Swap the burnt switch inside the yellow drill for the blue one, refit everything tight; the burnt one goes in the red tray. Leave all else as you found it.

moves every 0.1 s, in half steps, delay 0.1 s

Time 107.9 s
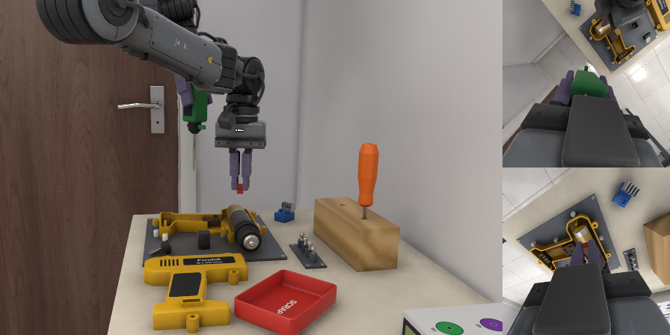C511 R502554476500600500600500496011e455478401 L477516509524595478436499423046e394454566

R522500510500428502500
R522500509500430502500
R524500510500430500500
R524500510500428500500
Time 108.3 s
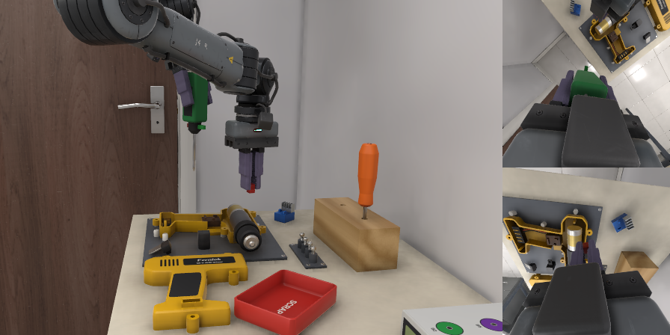C511 R507554479500600500587500549011e461478404 L477516510524595478436499423046e394454566

R522498510500428500500
R522498510502428500500
R522500510502428500500
R524500508500428500500
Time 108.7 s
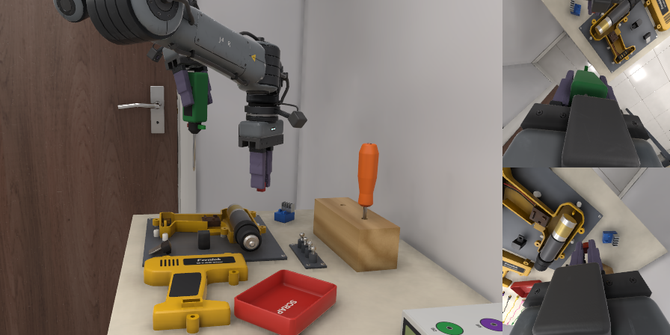C511 R512554481500600500548500588011e469477406 L477516510524595478436499423046e394454566

R524500508500428500500e537490516
R522500510500428500500
R522500510500428500500
R522502510500428500500
